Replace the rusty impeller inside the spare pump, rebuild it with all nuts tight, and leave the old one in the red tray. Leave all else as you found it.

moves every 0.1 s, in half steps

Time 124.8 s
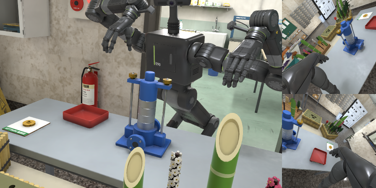C519 R483543519500600500431500428096t515488623i521606624m504606625r487607622l472604602e444506593 L585551452500600500569500572096t515512623i521394624m504394625r487393622l472396602e650555500

R499498503 L499498503
R500492504 L500492504
R502478504498500501500e504488498 L502478504498500501500e496494495
R502458505e507472501 L502458505e495478493
R502444505e511458504 L502442505e495462493
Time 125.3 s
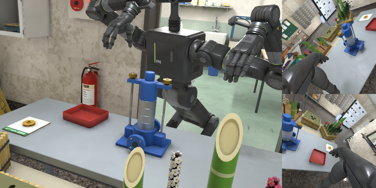C519 R483537519499600499431499428096t515488623i521606624m504606625r487607622l472604602e445504593 L586545452499600499569501572096t515512623i521394624m504394625r487393622l472396602e649553500

R501438506e513454505 L501438506e495450493
R499442503e513454505 L499440503e496450495
R498450501e511456504 L498448501e500452500
R498452501e511456504 L498452501e501452502
R498454501e511456504 L498454501e501452502
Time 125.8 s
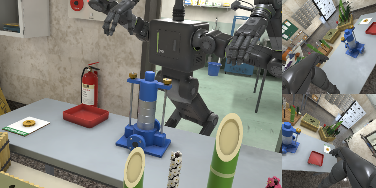C519 R484524520499600500431499428096t515488623i521606624m504606625r487607622l472604602e448493595 L586532453500600500569501572096t515512623i521394624m504394625r487393622l472396602e648541499

R498458501e508460503 L498456501e500456500
R497466499e507464501 L497462499500500500500e498464501
R496480500e504474500 L496476500e496480500
R496492500502500499500 Le492496497
hold
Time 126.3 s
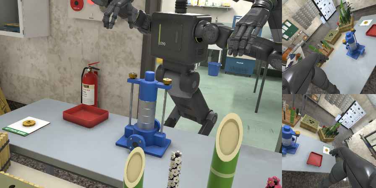C519 R483518519500600500430500428096t515488623i521606624m504606625r487607622l472604602e448485596 L586526452500600500569500572096t515512623i521394624m504394625r487393622l472396602e648533499

hold
hold
L499496503
hold
B507497506
B519492517
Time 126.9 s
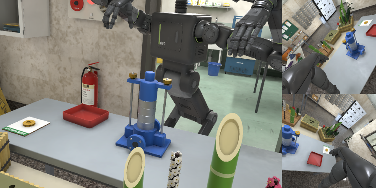C519 R483518519500600500431500428096t515488623i521606624m504606625r487607622l472604602e448485595 L586526452499600500569501572096t515512623i521394624m504394625r487393622l472396602e647534499

B533486530
L485500496501500497500 B544482539
B553479546
L494498496 B556478548
B553479547
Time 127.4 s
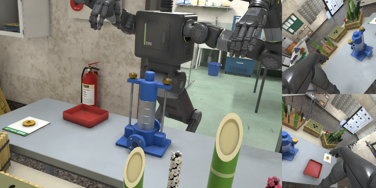C519 R472519498500600500442500419096t515488623i521606624m504606625r487607622l472604602e427485569 L583527447501600500558500581096t515512623i521394624m504394625r487393622l472396602e638533502

B546481541
B535486532
B522491520
hold
hold
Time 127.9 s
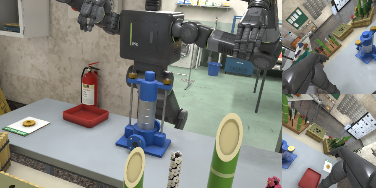C519 R467519482500600501450501413096t515488623i521606624m504606625r487607622l472604602e415485549 L583527442500600500550500587096t515512623i521394624m504394625r487393622l472396602e632534503

R503496507
hold
hold
hold
hold
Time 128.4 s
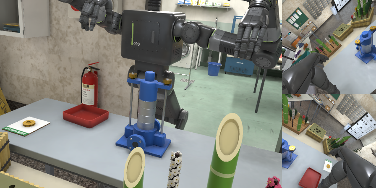C519 R467518483500600500450500413096t515488623i521606624m504606625r487607622l472604602e415485549 L583526443500600500550500587096t515512623i521394624m504394625r487393622l472396602e632533503

hold
hold
hold
Lr500504501
Li501500500m501500500r500524499l501512505
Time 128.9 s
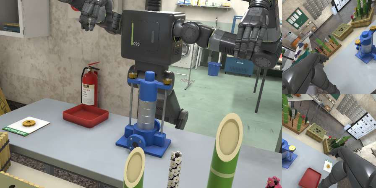C519 R468518483500600500450500413096t515488623i521606624m504606625r487607622l472604602e415485549 L583527443500600500550500587096t515512623i521394624m504394625r487393622l472396602e632533503

Li502500500m502500500r501558481l505543504
Lr502561455l507563481
Li502500500r502540450l506551455
Ll502524457
Lr501501488l500503475
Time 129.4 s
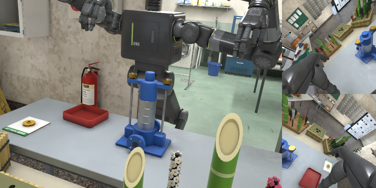C519 R468518483500600500450500413096t515488623i521606624m504606625r487607622l472604602e415485549 L583527443500600500550500587096t515512623i523395624m506394625r489460576l479462576e632533503

Ll500500494
R494500507 Lr501500498l501500498
R484502518 Lr500499495l501499497
R471506537
R452510559 Lr500500498
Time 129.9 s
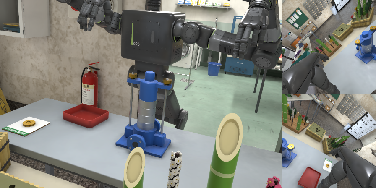C519 R466519485500600500450500413096t515488623i521606624m504606625r487607622l472604602e412486552 L583527443500600500550500587096t515512623i524395624m506394625r490460568l479461561e632533503

R438514578 Lr500500499
R430516588
R430516590
R430518590
R430516590
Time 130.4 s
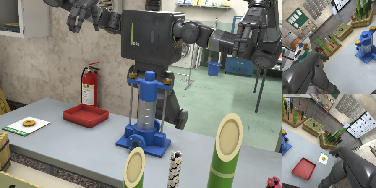C519 R449523506500600500450500413096t515488623i521606624m504606625r487607622l472604602e397492571 L583526443500600500550500587096t515512623i524395624m506394625r490460566l479461560e632533503

R429516591
R427518591
R429518591
R429518591e478542632
R429516591
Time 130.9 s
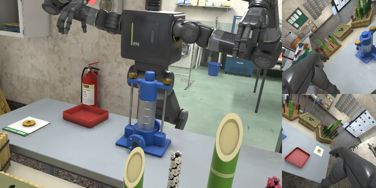C519 R432528528500600500450500413096t515488623i521606624m504606625r487607622l472604602e387502600 L583526443500600500550500587096t515512623i524395624m506394625r490460566l479461560e632534503

R430518588 L498498501
R428518589
R430518588
R431516585
R439514575
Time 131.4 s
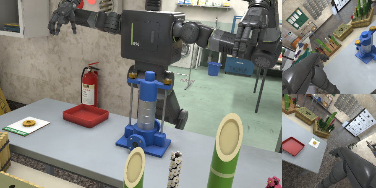C519 R417532548500600500450500413096t515488623i521606624m504606625r487607622l472604602e392516634 L583526443500600500550500587096t515512623i524395624m506394625r490460566l479461560e632534503

R453512558500500500500
R470508535
R485504515
hold
R497500497
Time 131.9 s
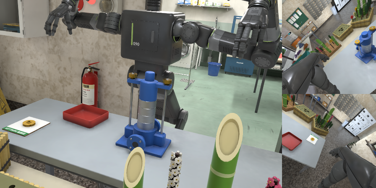C519 R409534559500600500450500413096t515488623i521606624m504606625r487607622l472604602e398521647 L583526444500600500550500587096t515512623i524395624m506394625r490460566l479461560e632533503

hold
hold
hold
L495500498
L492502497
L488502497501500502500
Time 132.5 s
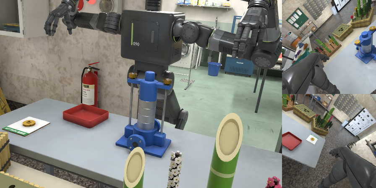C519 R409534559500600500450500413096t515488623i521606624m504606625r487607622l472604602e398521647 L583527443500600500550500587096t515512623i524395624m506394625r490460566l479461560e632533503

L485504496e495504493
L480504494502502504500e494506492
L477506493502502504500e490506487
L473508492502502505500e490502487
L468508492e490506487
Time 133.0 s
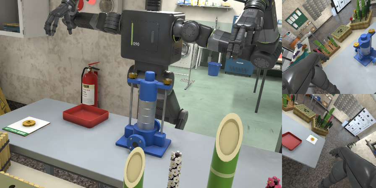C519 R409534559500600500450500413096t515488623i521606624m504606625r487607622l472604602e398521647 L579528443498600501551500586096t515512623i524395624m506394625r490460566l479461560e631534501

L464508494502502505500e490506487
L460506494502502505500e489504485
L456508493502502505500e485502480
L451508493502502505500e485504480
L449506494502504505500e485500480
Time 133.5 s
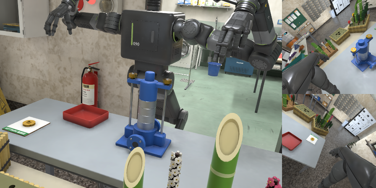C519 R409534559500600500450500413096t515488623i521606624m504606625r487607622l472604602e398521647 L569530441494600503552501586096t515512623i524395624m506394625r490460566l479461560e628535497

L446506496502504505500e481496476
L444504496502504505500e481494476
L442504497502504504500e481494476
L440500498502504504500e481488476
L439502501501504502500e481486476
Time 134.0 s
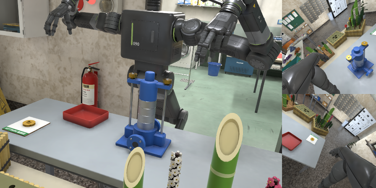C519 R409534559500600500450500413096t515488623i521606624m504606625r487607622l472604602e398521647 L555531441490599505555501583096t515512623i524395624m506394625r490460566l479461560e623533491

L440500503501504502500e484482479
L441500504501504502500e481478478
L443498505e482476479
L446498506500502500500e483472481
L450498507499502498500e486470484
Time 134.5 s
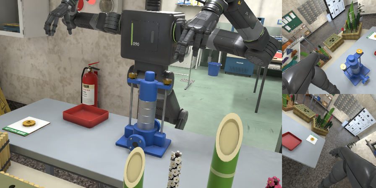C519 R409534559500600500450500413096t515488623i521606624m504606625r487607622l472604602e398521647 L541531442490599506557501582096t515512623i524395624m506394625r490460566l479461560e618528486

L455498507498502496500e484468483
L461498506e488468488
L464498507498500496500e489466490
L469498505498498496500e490464491
L474500505498498495500e493462494
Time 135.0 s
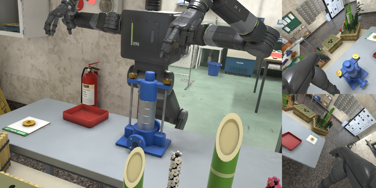C519 R408534559500600500450500413096t515488623i521606624m504606625r487607622l472604602e398521647 L531531444493600505558500582096t515512623i524395624m506394625r490460566l479461560e615520483

L479500503498498496500e494464496
L484500503498496496500e497468497
Re501500502 L487500501497496497500e496470500
L492498501496496495500e497468503
L494500501498494495500e500468504
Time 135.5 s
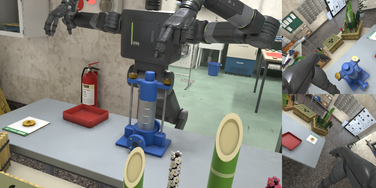C519 R408534559500600500450500413096t515488623i521606624m504606625r487607622l472604602e398521647 L527531444496600502555500583096t515512623i524395624m506394625r490460566l479461560e614511482

R500498500 L497500499498494496500
L498500496498494496500e500476504
Le501474506
L501498497497496499500
L504498498497496499500e500486504
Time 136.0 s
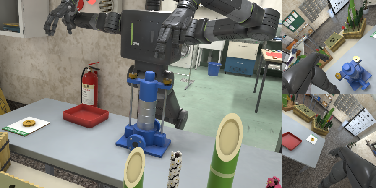C519 R408534559500600500450500413096t515488623i521606624m504606625r487607622l472604602e398521647 L527531444499600501552500585096t515512623i524395624m506394625r490460566l479461560e614505483

L504500498499496498500e500486504
L501500497499496498500e499488503
L501500497e499490503
Le501496502
hold
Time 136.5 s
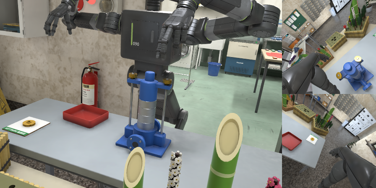C519 R408534559500600500450500413096t515488623i521606624m504606625r487607622l472604602e398521647 L528531444500600500549500587096t515512623i524395624m506394625r490460566l479461560e614503484

hold
hold
L500504500500516500500t500495501i500508501m500505500
L500510500500532500500t500490501i500514501m500511500
L501518497500550500500t500489501i500514501m500512500
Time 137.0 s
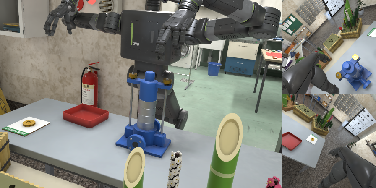C519 R408534559500600500450500413096t515488623i521606624m504606625r487607622l472604602e398521647 L528532444500600500561500579087t515505624i524405626m506401625r490460566l479461560e615505485

L499522498500562500500t500487500i500511500m500512500
L499526498500568500500t500488500i500511500m500512500
L500526500500570500500t500487500i500511500m500512500
L500524500500570500500t500486500i500511500m500512500
L499524498500566500500t500488500i500506500m500512500
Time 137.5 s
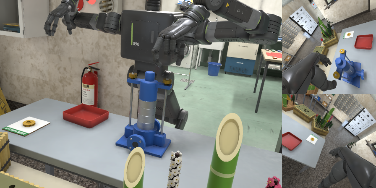C519 R409534559500600500450500413096t515488623i521606624m504606625r487607622l472604602e398521647 L528539444500600500594500534050t515486624i524422626m506419625r490460566l479461560e617510485

L499520498501556502500t500491500i500505500m500505500
L499514498501542502500t500498500i500504500m500505500e490496493
L500506500500524500500t500498500e497496497
Lt501491499i499506499m500507499r500500499l500500499
L500500500t500499500i500501500m500501500r500501500l500501500
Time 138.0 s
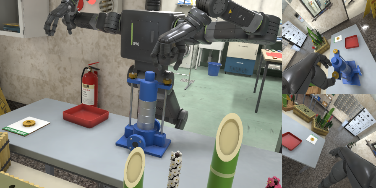C519 R408534559500600500450500413096t515488623i521606624m504606625r487607622l472604602e398521647 L528541444500600500600500509033t516477624i523429625m506428625r490460566l479461559e615510484

L499500498500500500500r500500501
Lr500500501l500500501
Li500499500
L500500500500508500500t500497500i500502500m500502500r500500499l500499500
L502502499500522500500t500491499i500505499m500504499r500500498l500500498
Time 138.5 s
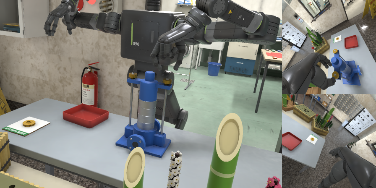C519 R409534559500600500450500413096t515488623i521606624m504606625r487607622l472604602e398521647 L528541444500600500600500506036t515478624i524428626m506427625r490460566l479461560e615510483

L502506499500546500500t500497500i500502500m500501500r500500499l500500499
L501510497500570500500t500501500i500499500
L501512497500588500500r500500501l500500501
L500514496500598500500e429494457
L501514497500602500500e421492456
